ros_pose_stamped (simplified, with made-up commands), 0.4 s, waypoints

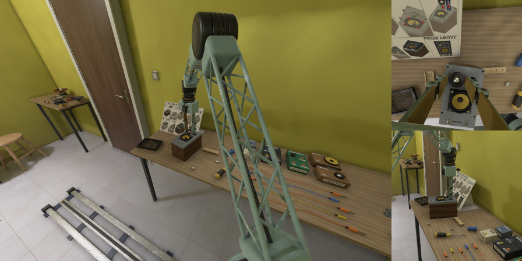R 895 -137 165, -1 1 -100, -87 -49 0, 58. Base. Head -24 32. Camera 62 174 722, 77 -34 -54, -40 -92 0
pose: {position: {x: 0.8946, y: -0.1369, z: 0.1647}, orientation: {x: -0.862, y: 0.506, z: 0.005, w: 0.000}}
gripper: {position: 0.0576}
base: {forward: 0.0000, left: 0.0000, turn_left: 0.000}
head: {pan: -0.412, tilt: 0.567}

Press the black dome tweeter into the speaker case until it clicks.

pose: {position: {x: 0.8945, y: -0.1369, z: 0.1792}, orientation: {x: -0.862, y: 0.506, z: 0.003, w: 0.000}}
gripper: {position: 0.0578}
